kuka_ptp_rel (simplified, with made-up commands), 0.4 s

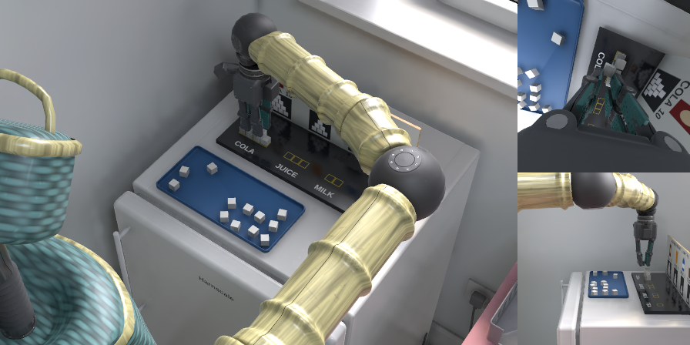R joints 95 7 80 77 97 83 -22, 790 182 938, -1 -1 -100, 100 3 -1, 16. Torso joints 646. Base. Camera -217 -559 2236, 53 38 -76, 59 -81 0

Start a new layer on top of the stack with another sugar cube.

PTP_REL {A1 -0.33, A2 -1.19, A3 -0.11, A4 -3.34, A5 0.30, A6 0.14, A7 0.03}
GRIP(13.7)
